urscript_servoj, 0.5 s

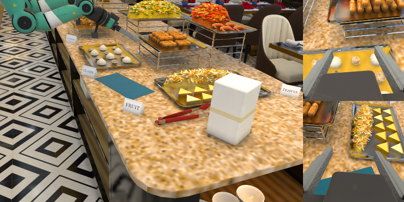R joints 0 12 98 0 -53 0, 535 -199 1032, 84 0 -54, 0 -100 0, 80. L joints 0 12 91 0 -46 0, 535 200 1002, 84 0 -54, 0 -100 0, 80. Torso joints 567. Base. Camera 106 -1419 1359, 36 82 -45, 92 -38 5
servoj([0.0000, 0.2166, 1.7024, -0.0001, -0.9188, 0.0000]) # right
rq_move(0) # right
servoj([0.0000, 0.2021, 1.5944, -0.0002, -0.7957, -0.0001]) # left
rq_move(0) # left
set_torso([0.567])
set_base([0.000, 0.000, 0.0000])

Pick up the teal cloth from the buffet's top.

servoj([0.0006, 0.2019, 1.5953, 0.0006, -0.7972, -0.0010]) # left
set_base([0.034, 0.023, -0.0004])
